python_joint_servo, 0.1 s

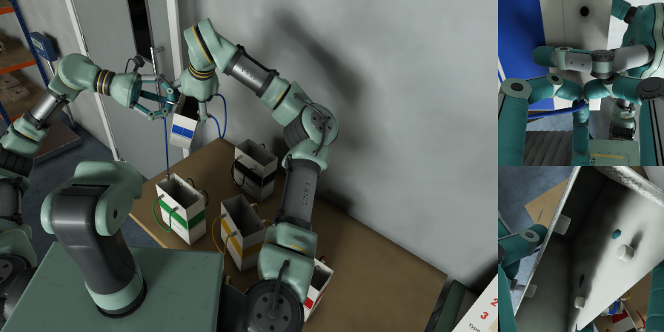R joints 110 16 -69 85 -134 121 -53, 562 -9 1333, 41 21 -89, -8 -96 -27, 71, tips 0 -46 147, 36 24 146, -31 27 145. L joints 82 36 -46 91 -78 78 -50, 522 37 1359, 1 -96 -27, 9 -27 96, 7, tips 0 12 132, 8 -4 132, -11 -6 132. Torso joints 452. Base. Camera -170 -163 1801, 73 0 -68, 5 -100 6
right.servo_j([1.919, 0.280, -1.201, 1.476, -2.333, 2.109, -0.923])
right.gripper.move(0.071)
right.move_thumb(0.000, -0.046, 0.147)
right.move_index(0.036, 0.024, 0.146)
right.move_middle(-0.031, 0.027, 0.145)
left.servo_j([1.436, 0.624, -0.811, 1.590, -1.356, 1.356, -0.865])
left.gripper.move(0.007)
left.move_thumb(0.000, 0.012, 0.132)
left.move_index(0.008, -0.004, 0.132)
left.move_middle(-0.011, -0.006, 0.132)
torso.move(0.452)
base.move(0.000, 0.000, 0.000)

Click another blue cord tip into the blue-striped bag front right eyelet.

right.servo_j([1.927, 0.264, -1.205, 1.473, -2.339, 2.117, -0.899])
right.gripper.move(0.056)
right.move_thumb(0.000, -0.038, 0.146)
right.move_index(0.025, 0.014, 0.144)
right.move_middle(-0.023, 0.013, 0.142)
left.servo_j([1.432, 0.608, -0.818, 1.596, -1.365, 1.337, -0.850])
left.gripper.move(0.008)
left.move_thumb(0.000, -0.005, 0.118)
left.move_index(-0.014, 0.008, 0.111)
left.move_middle(0.012, 0.008, 0.110)
